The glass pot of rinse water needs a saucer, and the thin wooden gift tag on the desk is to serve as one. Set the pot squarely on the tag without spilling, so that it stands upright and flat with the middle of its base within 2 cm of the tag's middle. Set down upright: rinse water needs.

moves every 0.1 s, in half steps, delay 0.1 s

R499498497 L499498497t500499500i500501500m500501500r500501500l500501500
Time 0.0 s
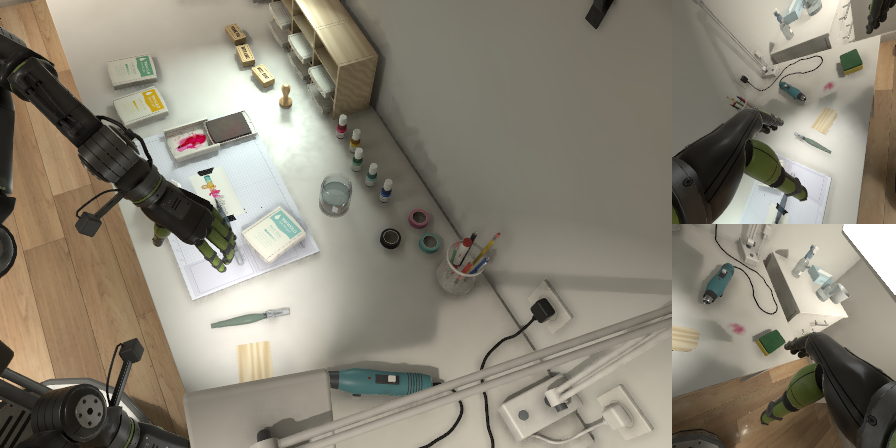C558 R460735287499600500594501467096t515488623i521606624m504606625r487607622l472604602e414666224 L456721366500600500406500533096t515512623i521394624m504394625r487393622l472396602e378673426

L506502505500498500500t500496501i500502501r500502500l500501501
L518506518500496500500t500489503i500505502m500504501
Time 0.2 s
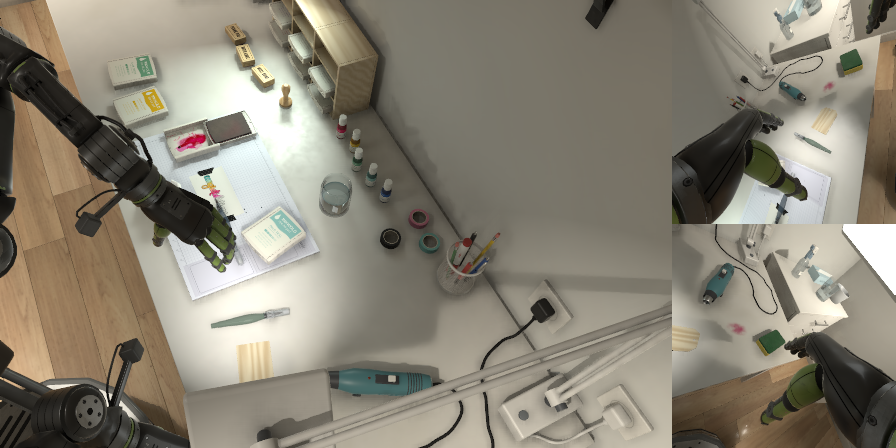C558 R460735287499600500594501467096t515488623i521606624m504606625r487607622l472604602e414666224 L457721367500600500406500533096t515511623i521395624m504394625r487394622l472397603e378673426

L532512533498492499500t500500501i500501500m500501500l500501501
L547518548497486501500l500501500
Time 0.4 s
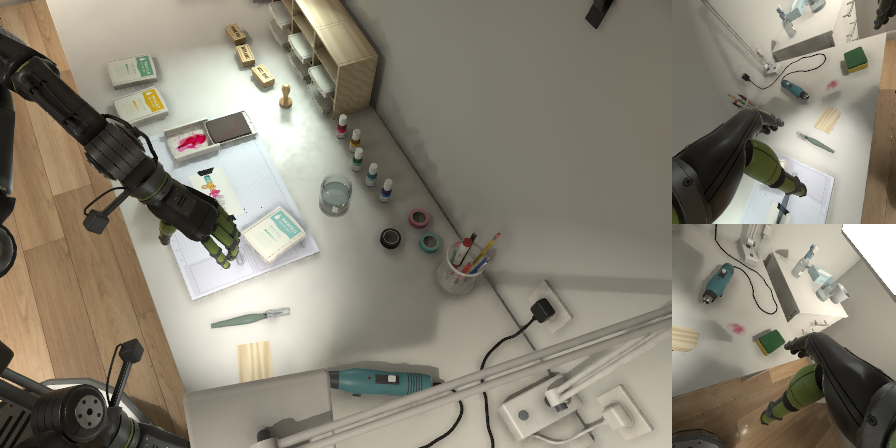C558 R460735287499600500594501467096t515488623i521606624m504606625r487607622l472604602e414666224 L459722369500600500405500531094t515506625i521397625m504396626r488395622l472397603e378673426

L558522562497480501500i500497499
L566522571496476500500
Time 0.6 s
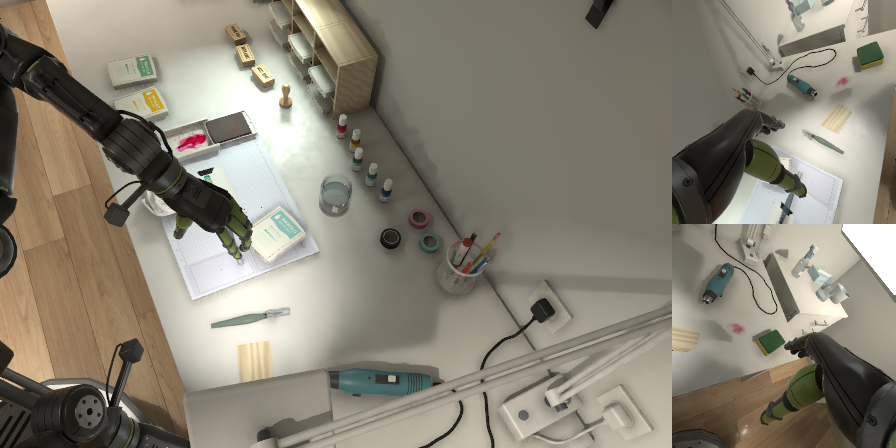C558 R460735287499600500594501467096t515488623i521606624m504606625r487607622l472604602e414666224 L465724375499600498403499525096t515509624i521400626m504396625r488395622l472398604e379673426

L568522572496472500500
L570522573496468500500
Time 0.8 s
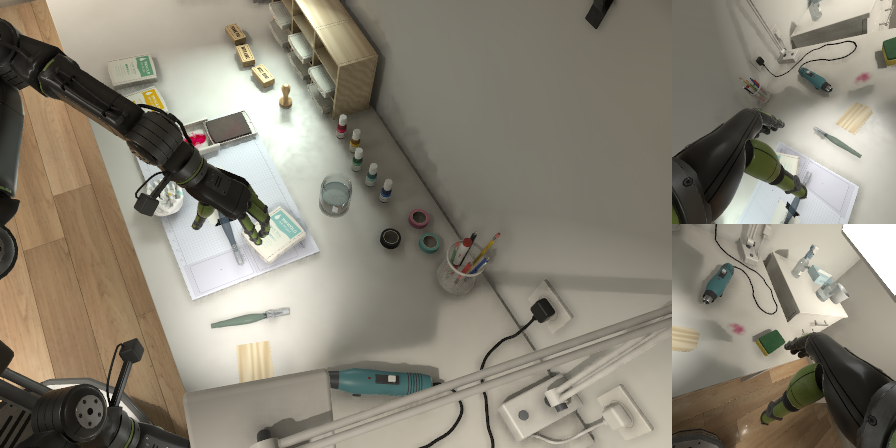C558 R460735287499600500594501467096t515488623i521606624m504606625r487607622l472604602e414666224 L472727383499600496401500516096t515510624i521398626m504395625r487395622l473400605e382674426

L567520574496466500500l499496498
L567520574494466499500
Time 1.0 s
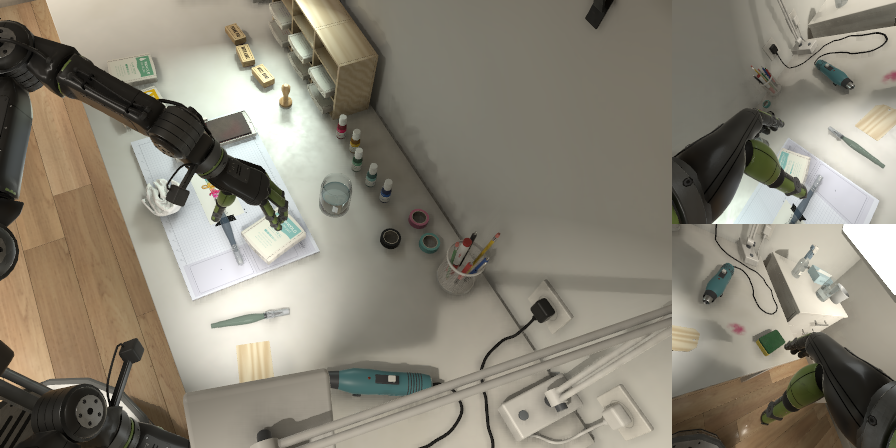C558 R460735287499600500594501467096t515488623i521606624m504606625r487607622l472604602e414666224 L480729391499600494400499504096t515510624i521398625m504395625r487395622l473401605e386675427

L566520573495464497500
L565520570495464497500
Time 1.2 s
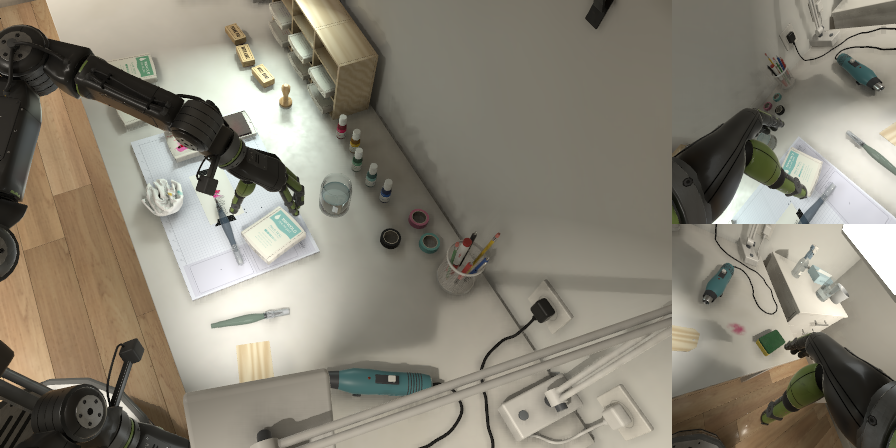C558 R460735287499600500594501467096t515488623i521606624m504606625r487607622l472604602e414666224 L487732399500600492400499492096t515510624i521398625m504395625r487395622l472397603e391677427

L565520570495466497500
L564524572495466497500
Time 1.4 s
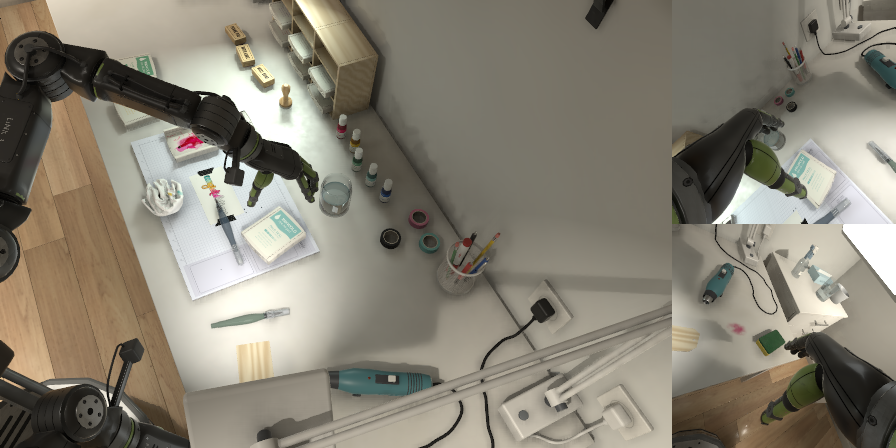C558 R460735287499600500594501467096t515488623i521606624m504606625r487607622l472604602e414666224 L494735406501599490402499479096t515510624i521398625m504395625r487395622l472397603e395680427

L566528573496466495500
L566530571496466495500
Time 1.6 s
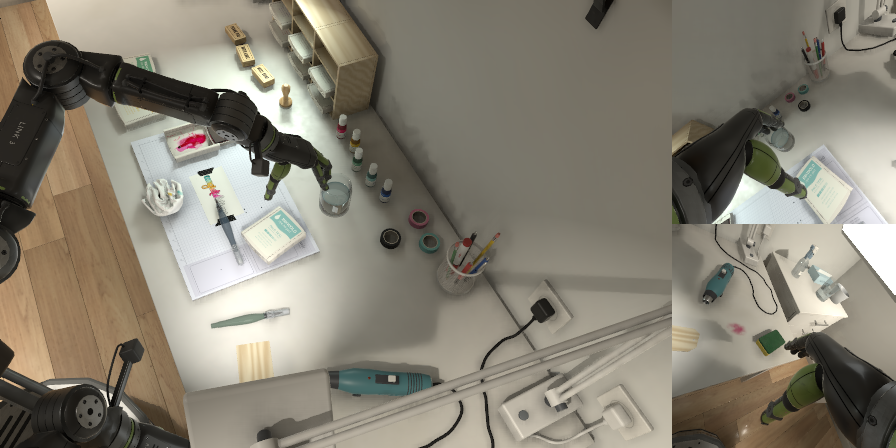C558 R460735287499600500594501467096t515488623i521606624m504606625r487607622l472604602e414666224 L502738414503599488406499467096t515510624i521398625m504395625r487395622l472397603e401684427

L564536568497470496500
L559540563497474496500
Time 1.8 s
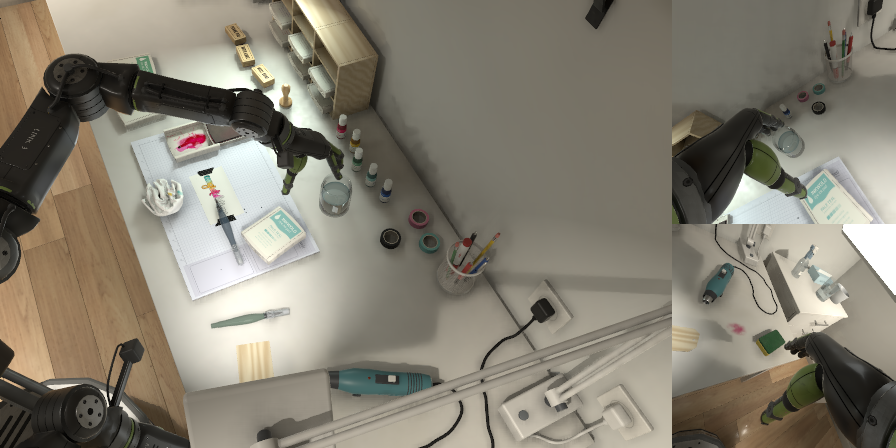C558 R460735287499600500594501467096t515488623i521606624m504606625r487607622l472604602e414666224 L509741421506599487410499456096t515510624i521398625m504395625r487395622l472397603e407691426

L549542553497478496500
L538542540499484497500
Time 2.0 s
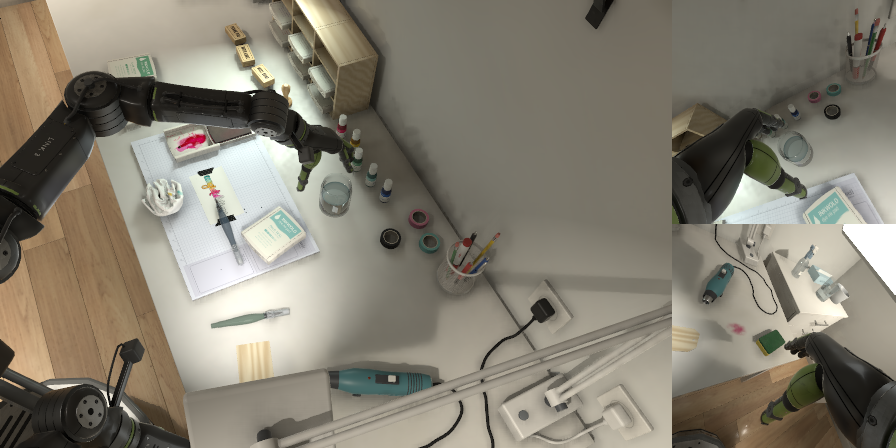C558 R460735287499600500594501467096t515488623i521606624m504606625r487607622l472604602e414666224 L516746428508599486414499448096t515510624i521398625m504395625r487395622l472397603e413698425

L527534526499488497500
L517524516499492497500
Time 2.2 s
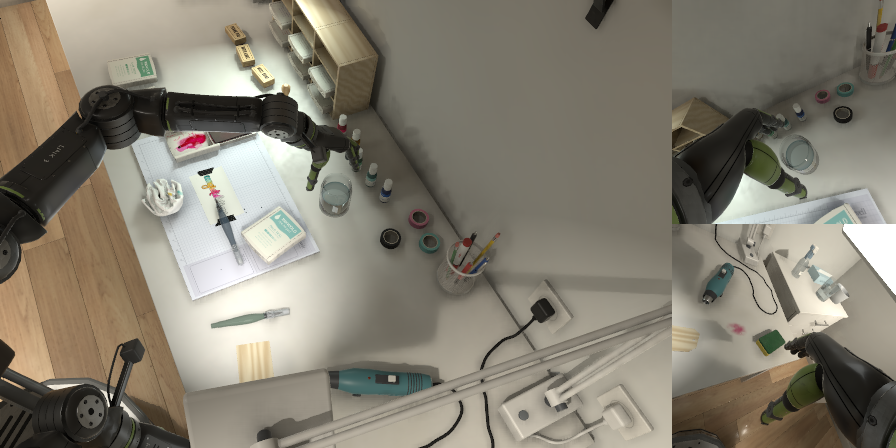C558 R460735287499600500594501467096t515488623i521606624m504606625r487607622l472604602e414666223 L520751432509599486417499444096t515510624i521398625m504395625r487395622l472397603e417704423

L507512508
hold
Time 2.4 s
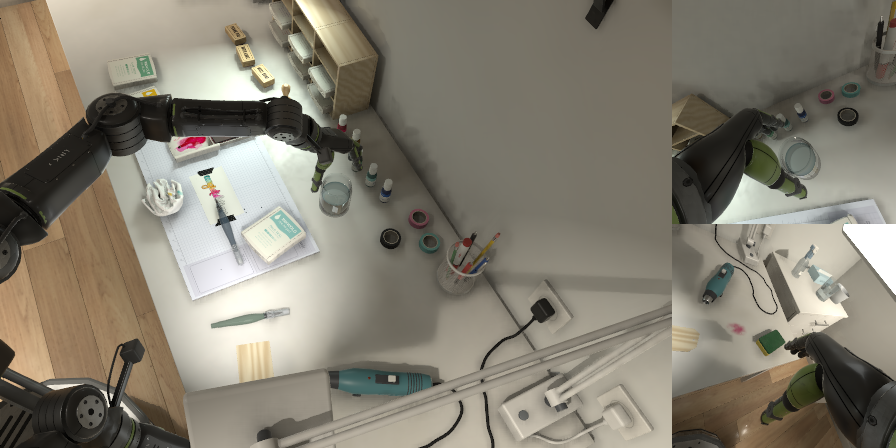C558 R460735287499600500594501467096t515488623i521606624m504606625r487607622l472604602e414666223 L522753433510598485418500442096t515510624i521398625m504395625r487395622l472397603e419707421

L499498497
hold
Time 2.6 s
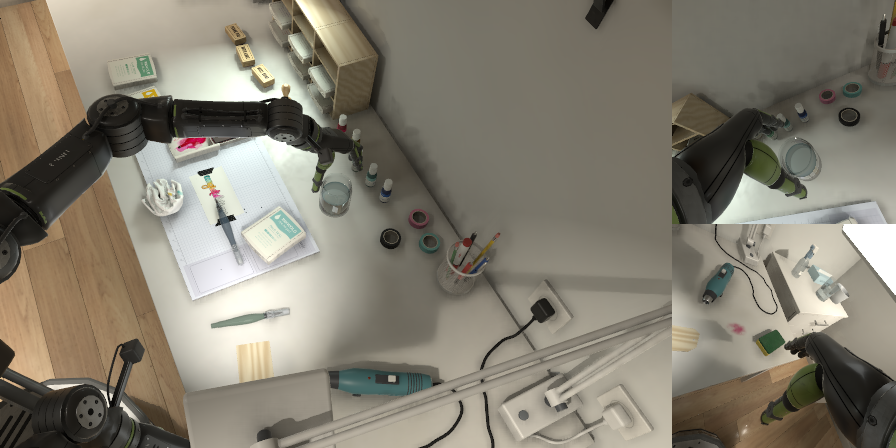C558 R460735287499600500594501467096t515488623i521606624m504606625r487607622l472604602e414666223 L522754433510598486418500442096t515510624i521398625m504395625r487395622l472397603e420707421

hold
hold
hold
